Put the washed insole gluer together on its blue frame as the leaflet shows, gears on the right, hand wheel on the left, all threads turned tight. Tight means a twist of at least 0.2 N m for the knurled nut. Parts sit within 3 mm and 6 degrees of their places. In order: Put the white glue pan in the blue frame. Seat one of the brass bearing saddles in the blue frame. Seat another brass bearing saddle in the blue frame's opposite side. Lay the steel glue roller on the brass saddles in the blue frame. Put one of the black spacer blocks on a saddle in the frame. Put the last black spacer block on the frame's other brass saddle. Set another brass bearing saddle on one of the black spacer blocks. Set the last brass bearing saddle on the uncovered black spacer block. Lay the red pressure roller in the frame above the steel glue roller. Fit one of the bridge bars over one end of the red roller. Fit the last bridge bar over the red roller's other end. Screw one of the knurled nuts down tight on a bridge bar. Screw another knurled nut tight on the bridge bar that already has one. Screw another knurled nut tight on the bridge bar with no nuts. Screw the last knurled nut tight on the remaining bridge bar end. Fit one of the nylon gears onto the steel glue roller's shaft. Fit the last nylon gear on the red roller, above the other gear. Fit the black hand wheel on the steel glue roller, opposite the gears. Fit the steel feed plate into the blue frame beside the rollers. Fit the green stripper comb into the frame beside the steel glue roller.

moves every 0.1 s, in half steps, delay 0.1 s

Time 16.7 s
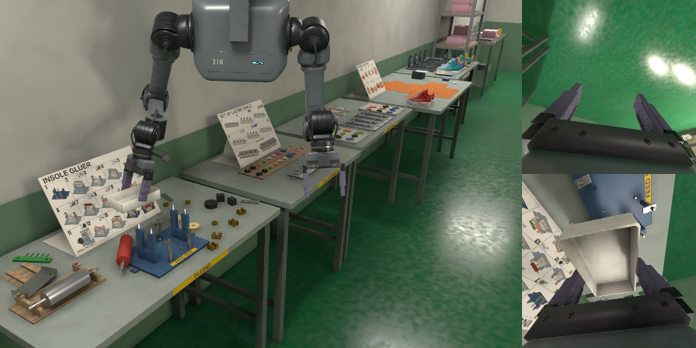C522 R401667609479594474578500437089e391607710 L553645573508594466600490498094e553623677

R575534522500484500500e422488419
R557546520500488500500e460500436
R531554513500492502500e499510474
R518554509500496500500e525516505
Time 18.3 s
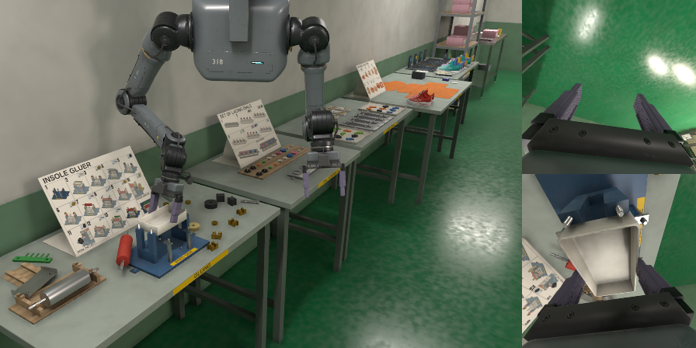C522 R420692615481594470586501449089e379607695 L553644573508594466600490498094e553623677

R500552502
R500552500
R500552500
R500552500
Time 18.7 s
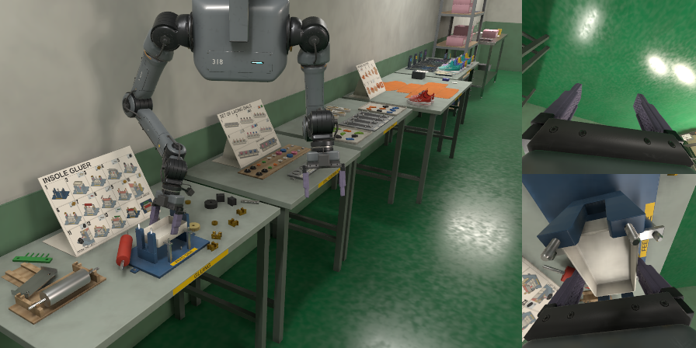C522 R420703615481594470586501449089e383610695 L553644573508594466600490498094e553623677

R500542500
R500530500
R500522500
R500518500e502504491
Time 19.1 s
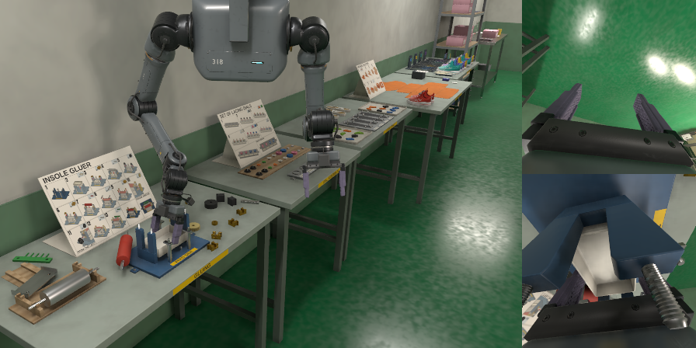C522 R420712615481594470586501449089e387612694 L553644573508594466600490498094e553623677

R500516500
R498516500
hold
hold
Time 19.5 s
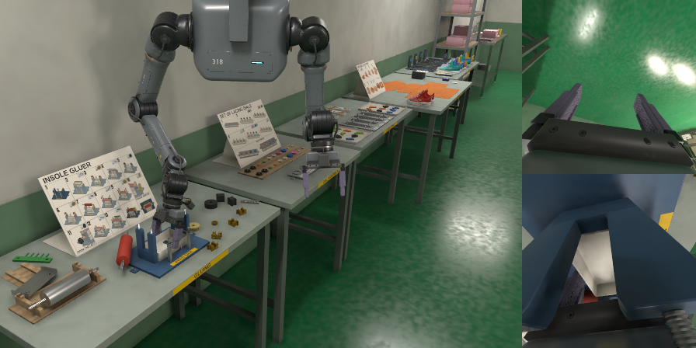C522 R420715615482594470586500449089e389613693 L553644573508594466600490498094e553623677

R500500500
hold
R500500500500500500510
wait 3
R500496500
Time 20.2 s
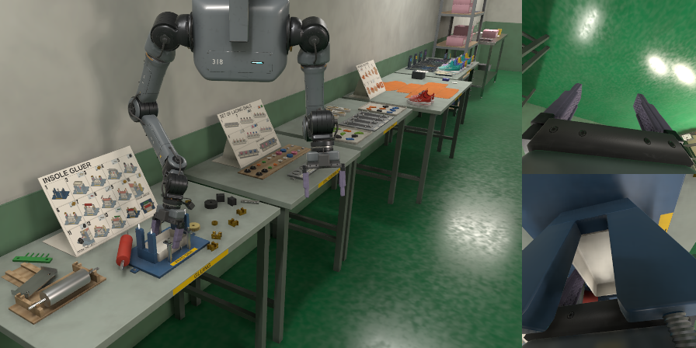C522 R420715615482594470586500449094e389613693 L553644573508594466600490498094e553623677

R500474500
R500450500
R498430500
R500420500500500500460
